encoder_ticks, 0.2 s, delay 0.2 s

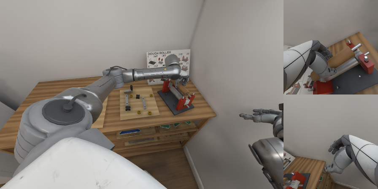R joints 27 35 -30 140 6 -101 111, 588 -187 307, 50 50 -70, 70 -71 -1, 50, tips 13 18 134, 25 84 135, 6 84 136, -11 84 132. L joints 53 43 -52 93 52 -60 25, 749 156 167, 0 0 -100, -86 51 0, 34, tips 14 -24 134, 25 -75 135, 7 -75 136, -12 -74 132. Torso joints 851. Base. Head 36 47. Camera 121 47 689, 55 40 -73, 59 -81 0
2353,2451,1705,3645,2117,897,3311,50,13,18,134,25,84,135,6,84,136,-11,84,132,2657,2534,1455,3101,2645,1361,2333,34,14,-24,134,25,-75,135,7,-75,136,-12,-74,132,851,0,0,2048,2459,2582

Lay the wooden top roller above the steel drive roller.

2352,2451,1705,3645,2117,897,3311,50,13,18,134,25,83,136,6,84,136,-11,84,132,2647,2523,1442,3082,2629,1382,2312,19,13,-53,125,23,-60,131,6,-67,134,-12,-70,130,851,0,0,2048,2457,2582
